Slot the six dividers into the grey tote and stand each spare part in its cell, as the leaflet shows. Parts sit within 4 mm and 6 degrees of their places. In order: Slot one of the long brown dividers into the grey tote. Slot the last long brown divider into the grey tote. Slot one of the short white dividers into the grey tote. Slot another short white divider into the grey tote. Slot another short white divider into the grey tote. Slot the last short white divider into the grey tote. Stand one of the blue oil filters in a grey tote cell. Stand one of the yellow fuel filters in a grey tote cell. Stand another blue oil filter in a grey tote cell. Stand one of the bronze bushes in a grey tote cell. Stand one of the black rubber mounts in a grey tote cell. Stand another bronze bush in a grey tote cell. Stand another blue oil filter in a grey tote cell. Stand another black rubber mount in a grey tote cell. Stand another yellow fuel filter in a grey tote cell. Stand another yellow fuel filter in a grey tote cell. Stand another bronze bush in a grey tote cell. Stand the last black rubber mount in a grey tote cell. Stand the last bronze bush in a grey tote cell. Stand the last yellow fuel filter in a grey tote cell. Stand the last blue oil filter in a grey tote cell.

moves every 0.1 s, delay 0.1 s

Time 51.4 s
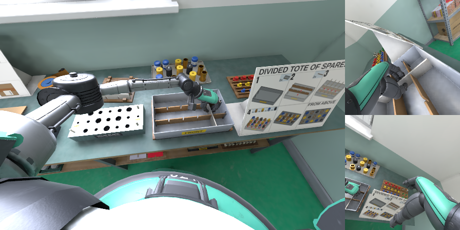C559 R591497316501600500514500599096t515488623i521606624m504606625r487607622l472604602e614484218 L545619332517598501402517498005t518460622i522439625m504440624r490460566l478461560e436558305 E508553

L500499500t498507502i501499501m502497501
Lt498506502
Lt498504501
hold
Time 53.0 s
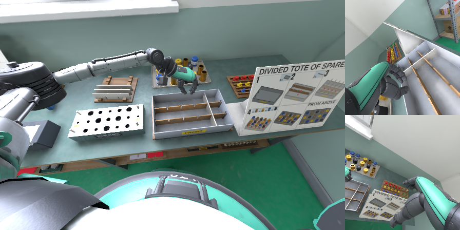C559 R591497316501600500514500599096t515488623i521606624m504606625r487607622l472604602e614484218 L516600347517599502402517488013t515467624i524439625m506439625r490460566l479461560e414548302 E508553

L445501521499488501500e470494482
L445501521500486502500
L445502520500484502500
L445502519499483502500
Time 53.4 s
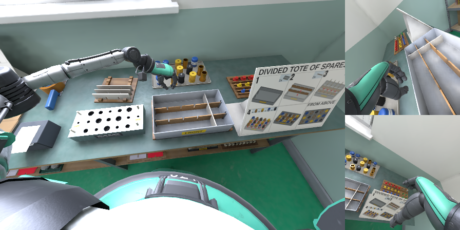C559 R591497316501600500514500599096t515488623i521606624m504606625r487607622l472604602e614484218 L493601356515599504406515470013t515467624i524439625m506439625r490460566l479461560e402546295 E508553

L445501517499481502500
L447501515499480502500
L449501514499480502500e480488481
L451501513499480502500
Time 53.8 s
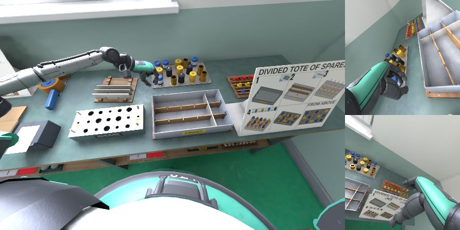C559 R591497316501600500514500599096t515488623i521606624m504606625r487607622l472604602e614484218 L471601363511599506417513446013t515467624i524439625m506439625r490460566l479461560e392543286 E508553

L453500511499480502500
L456500509499480502500
L457501509499480502500
L458501508499480501500
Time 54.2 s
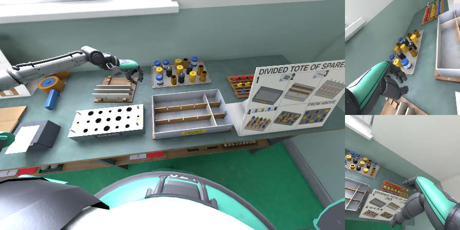C559 R591497316501600500514500599096t515488623i521606624m504606625r487607622l472604602e614484218 L452602368507600507435510425013t515467624i524439625m506439625r490460566l479461560e386539279 E508553

L459500508499480501500
L460500507499480501500
L460500506498480502500
L460501505498480501500
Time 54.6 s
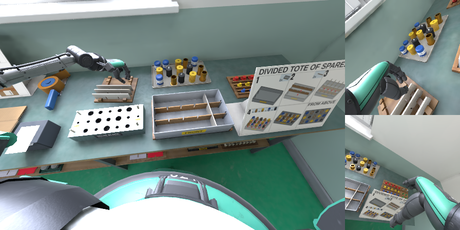C559 R591497316501600500514500599096t515488623i521606624m504606625r487607622l472604602e614484218 L435602371504600507459508409013t515467624i524439625m506439625r490460566l479461560e382537274 E508553

L461502505498480501500
L464506504498480501500
L468510503499481501500
L478514502499484501500
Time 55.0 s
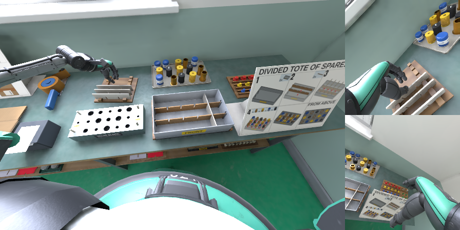C559 R591497316501600500514500599096t515488623i521606624m504606625r487607622l472604602e614484218 L420604372501600504485504401013t515467624i524439625m506439625r490460566l479461560e381536271 E508553

L489515501499489501500
L497510501499494500500
L500504501500498500500
L501500500
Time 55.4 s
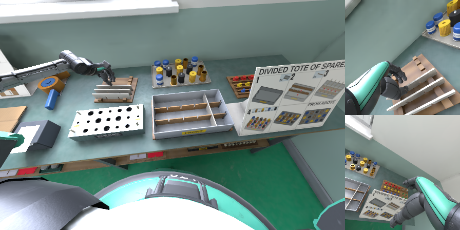C559 R591497316501600500514500599096t515488623i521606624m504606625r487607622l472604602e614484218 L415609373501600503499503400013t515467624i524439625m506439625r490460566l479461560e381538271 E508553

hold
L500500499
L500505500
L501511500500501501500
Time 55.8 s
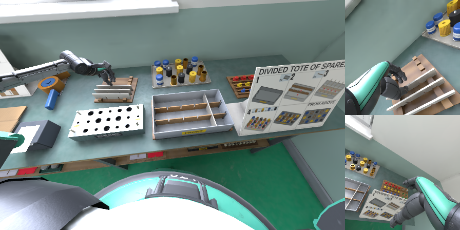C559 R591497316501600500514500599096t515488623i521606624m504606625r487607622l472604602e614484218 L415609373500600503499503400013t515467624i524439625m506439625r490460566l479461560e381538271 E508553

L501514500e503501506
L500514500
L499513501
L500513499
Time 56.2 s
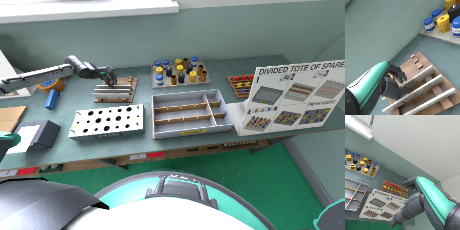C559 R591497316501600500514500599096t515488623i521606624m504606625r487607622l472604602e614484218 L415614373500600503498503400013t515467624i524439625m506439625r490460566l479461560e382538273 E508553

hold
L500502500
hold
hold
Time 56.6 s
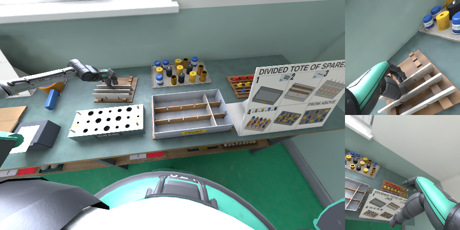C559 R591497316501600500514500599096t515488623i521606624m504606625r487607622l472604602e614484218 L415617373500600503498503400013t515467624i524439625m506439625r490460566l479461560e382539273 E508553

Lt501493500i498503500m499504501
Lt503484495i498507498m499507497
Lt503483495m499507497
Lt503483493i499507497m499507496
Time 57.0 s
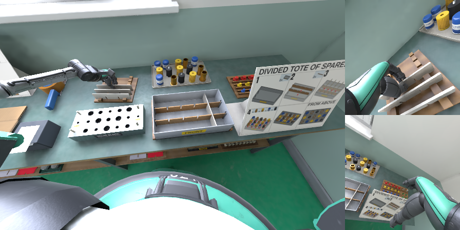C559 R591497316501600500514500599096t515488623i521606624m504606625r487607622l472604602e614484218 L415617373500600503498503400001t516459623i522443625m506443625r490460566l479461560e382539273 E508553

Lt502483492i499507497m499507496
hold
hold
Li499508497
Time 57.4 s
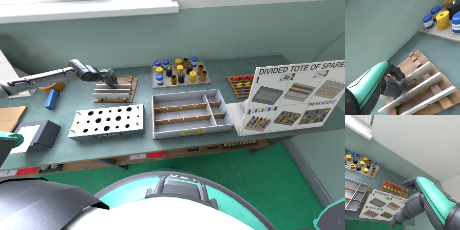C559 R591497316501600500514500599096t515488623i521606624m504606625r487607622l472604602e614484218 L415617373500600503498503400000t516457622i522443624m504443624r490460566l479461560e382539273 E508553

hold
hold
L500492500501500500500
L500484500502502499500
L500478499505506498500
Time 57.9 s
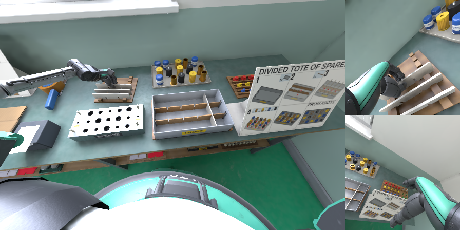C559 R591497316501600500514500599096t515488623i521606624m504606625r487607622l472604602e614484218 L415615373500600504498504400000t516456622i521443624m504443624r490460566l479461560e382539273 E508553

L500475498508509498500
L499469498507507498500
L499464499504504499500
L500466500501502499500
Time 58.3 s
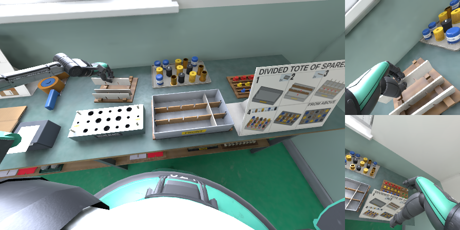C559 R591497316501600500514500599096t515488623i521606624m504606625r487607622l472604602e614484218 L415606373502599512489513401000t517456622i521442624m504443624r490460566l479461560e379536268 E508553

L501474500
L501486500
L500495500
hold
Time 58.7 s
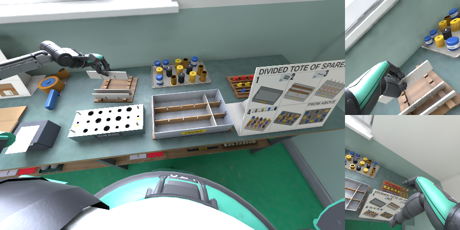C559 R591497316501600500514500599096t515488623i521606624m504606625r487607622l472604602e614484218 L415595373504599513487514402000t517456622i521442624m504443624r490460566l479461560e378533265 E508553

hold
L509496498500503500500
L520494496500507499500
L536495494500512498500
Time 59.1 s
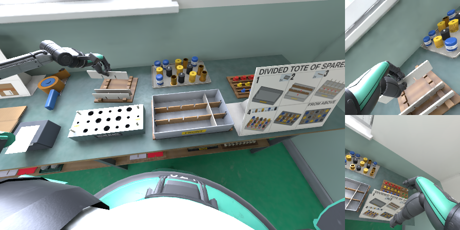C559 R591497316501600500514500599096t515488623i521606624m504606625r487607622l472604602e614484218 L417594372504599513485514402000t517456622i521442624m504443624r490460566l479461560e378533265 E508553

L547498491500515498500
L554500489501517498500
L554500488501518498500
L554500486500519497500e507503514
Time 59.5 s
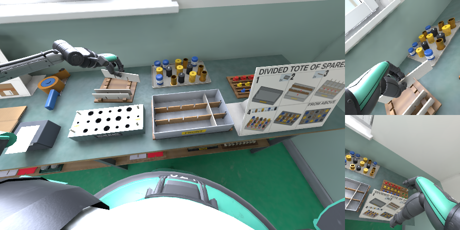C559 R591497316501600500514500599096t515488623i521606624m504606625r487607622l472604602e614484218 L436593369509599513465515408000t517456622i521442624m504443624r490460566l479461560e379534268 E508553

L554500485500519497500e507502514
L553499485500519497500
L551500484499519497500
L550500483499519497500
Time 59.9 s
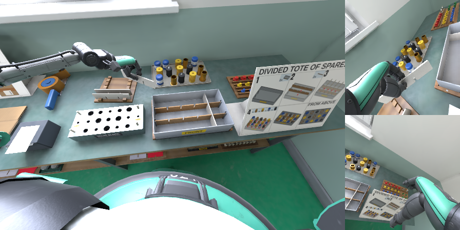C559 R591497316501600500514500599096t515488623i521606624m504606625r487607622l472604602e614484218 L459593363516598509442517420000t517456622i521442624m504443624r490460566l479461560e382536274 E508553

L550500483499519497500
L550500482499519497500
L549500481499519497500
L549500479499519497500e519507521
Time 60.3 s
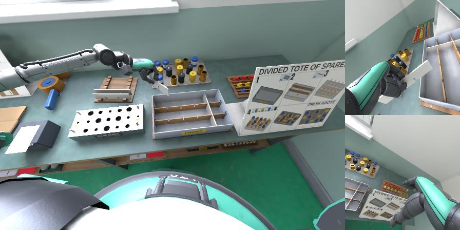C559 R591497316501600500514500599096t515488623i521606624m504606625r487607622l472604602e614484218 L479594355521598503423518438000t517456622i521442624m504443624r490460566l479461560e388539282 E508553

L549500479499519498500e521507522
L549499478499519498500e523507522
L549500477499519498500
L549499476498519498500
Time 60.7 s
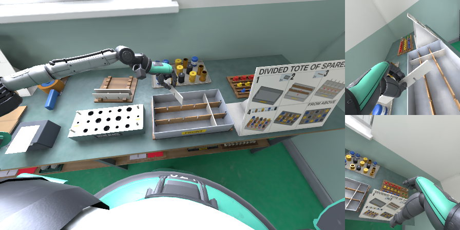C559 R591497316501600500514500599096t515488623i521606624m504606625r487607622l472604602e614484218 L499593346523597496410520461000t517456622i521442624m504443624r490460566l479461560e396543291 E508553

L550500474498519498500
L549500473498517498500
L545501474499516498500
L534504480499513498500e526507512
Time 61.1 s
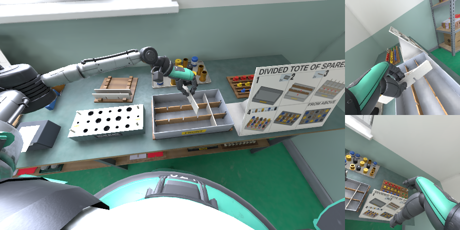C559 R591497316501600500514500599096t515488623i521606624m504606625r487607622l472604602e614484218 L520594335523596487404521484000t517456622i521442624m504443624r490460566l479461560e409547299 E508553

L522507487499509498500
L510505494
hold
L499500500500500500500
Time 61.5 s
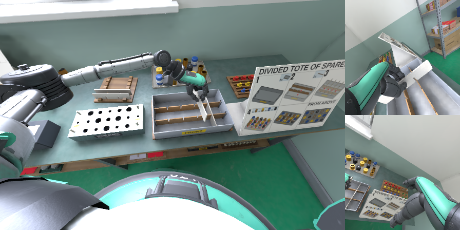C559 R591497316501600500514500599096t515488623i521606624m504606625r487607622l472604602e614484218 L528596330524596483403523495000t517456622i521442624m504443624r490460566l479461560e417550303 E508553

hold
L500500500
L500500500
L501505500501500501500
L501510500501501502500
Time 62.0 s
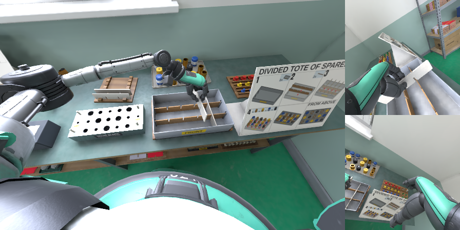C559 R591497316501600500514500599096t515488623i521606624m504606625r487607622l472604602e614484218 L528596330523596483403523495000t517456622i521442624m504443624r490460566l479461560e417550303 E508553

L501513499
L500512499
L499513499
L499513499
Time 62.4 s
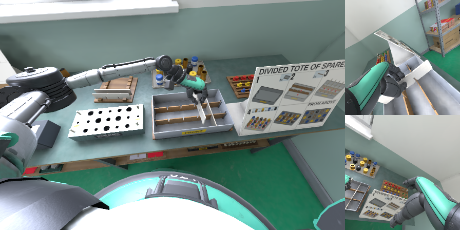C559 R591497316501600500514500599096t515488623i521606624m504606625r487607622l472604602e614484218 L528601330522596484402521496000t517456622i521442624m504443624r490460566l479461560e419552303 E508553

L500510500
L500507501
L500505501501500500500
L500505501503500500500
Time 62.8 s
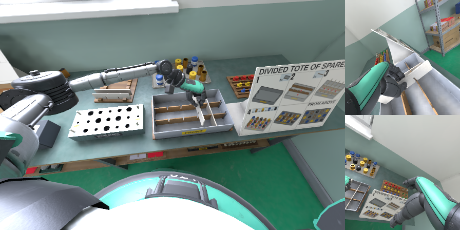C559 R591497316501600500514500599096t515488623i521606624m504606625r487607622l472604602e614484218 L528605330522596484402521496000t517456622i521442624m504443624r490460566l479461560e419554302 E508553

L500505500507500501500
L499507500509500501500
L499507500509499501500
L500507500508499501500
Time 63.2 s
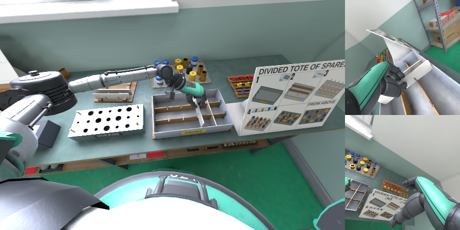C559 R591497316501600500514500599096t515488623i521606624m504606625r487607622l472604602e614484218 L528608330521598493402521498000t517456622i521442625m504443624r490460566l479461560e418554302 E508553

L500504500505500501500
hold
hold
L499503502e500498501
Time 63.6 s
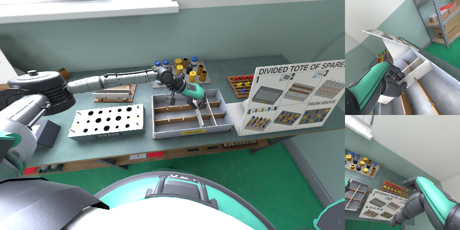C559 R591497316501600500514500599096t515488623i521606624m504606625r487607622l472604602e614484218 L528609330520598499402520499000t517456622i522442625m504443624r490460566l479461560e418554302 E508553

L499506501
L499509502499500500500
L499510502498500499500
L499511503
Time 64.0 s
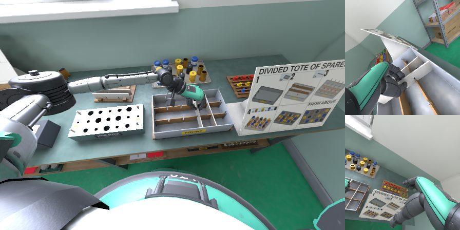C559 R591497316501600500514500599096t515488623i521606624m504606625r487607622l472604602e614484218 L528611330520598498402520499000t518456622i522442625m504444623r490460566l479461560e418554302 E508553

L499512502498500500500
L499512502
L500511501
L500510501
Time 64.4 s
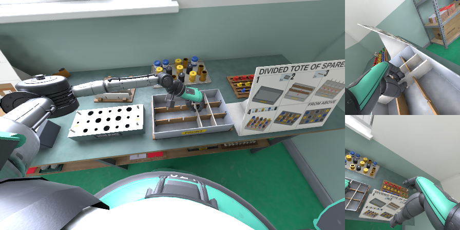C559 R591497316501600500514500599096t515488623i521606624m504606625r487607622l472604602e614484218 L528616330520598496402520499000t518456622i521442625m504443624r490460566l479461560e419556301 E508553

L500509500
L499506500
hold
hold
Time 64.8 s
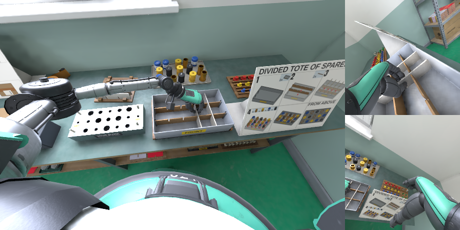C559 R591497316501600500514500599096t515488623i521606624m504606625r487607622l472604602e614484218 L528618330520598496402520499000t518455621i521441625m504443624r490460566l479461560e420558301 E508553

hold
Lt500493497i500505499m500503499
Lt500499500i500501500m500501500
Lt500501500i500499500m500499500
Lt500502500i500499500m500498500
L500502500t500502500i500498500m500498500
Lt500503500i499498500m500498500
Li499498500
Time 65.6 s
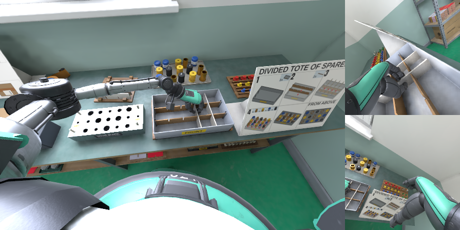C559 R591497316501600500514500599096t515488623i521606624m504606625r487607622l472604602e614484218 L528619330520598496402520499003t518458622i522439625m504441624r490460566l479461560e420558300 E508553

Lt499506501i501498500m501498500
Lt498508502i502500500m501498501
Lt498508502i502500500m502497501
Lt498506502i501500500
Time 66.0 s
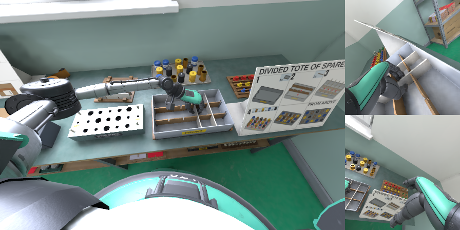C559 R591497316501600500514500599096t515488623i521606624m504606625r487607622l472604602e614484218 L528619330520598496402520499011t517463623i522437625m505439624r490460566l479461560e420558300 E508553

Li501499500
Lt499502500
hold
Lt500501500
L500493500t500499500
L500482500t500494499i500502499m500503499r500500499l500500499
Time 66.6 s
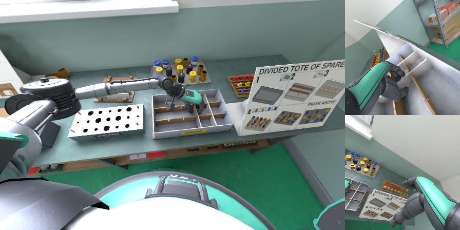C559 R591497316501600500514500599096t515488623i521606624m504606625r487607622l472604602e614484218 L528619330520598496402520499018t515470624i524436625m506436625r490460566l479461560e420558300 E508553

L499470501500498500500t500498500i500502500m500502500r500500499l500499500e493483504
L498462503500495500500t500497500
L496464506500491500500t501493498i499504499m500504499r500500498l500500498
L494474508500485500500t500501500i500499500m500501500r500500501l500501500
